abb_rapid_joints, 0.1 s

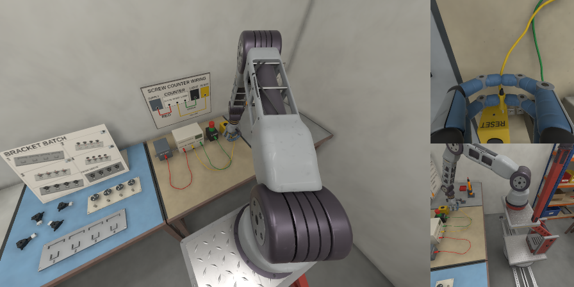R joints 24 64 90 1 26 -112, 732 -246 58, 0 1 -100, 6 100 1, 0, tips 19 -7 130, 18 5 130, -18 10 128, -18 -12 129. Torso joints 555. Base. Head -27 49. Camera 188 155 772, 59 -30 -75, -45 -89 0
MoveAbsJ [24.5,64.4,90.2,0.8,25.7,-111.5], vmax, fine, tool0;
g_MoveTo 0.0;
Set_thumb [18.9,-7.1,129.8];
Set_index [18.4,4.6,129.7];
Set_middle [-18.4,9.9,128.5];
Set_ring [-18.4,-11.7,128.5];
Set_torso [555.1];
Set_base [0.0,0.0,0.0];
Set_head [-26.9,48.8];

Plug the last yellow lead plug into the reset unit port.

MoveAbsJ [25.9,67.6,84.4,0.0,28.1,-114.8], vmax, fine, tool0;
Set_thumb [18.7,10.5,115.8];
Set_index [18.4,-21.5,106.8];
Set_middle [-18.4,-15.1,110.3];
Set_ring [-18.4,14.0,110.4];
Set_base [0.0,0.1,0.0];
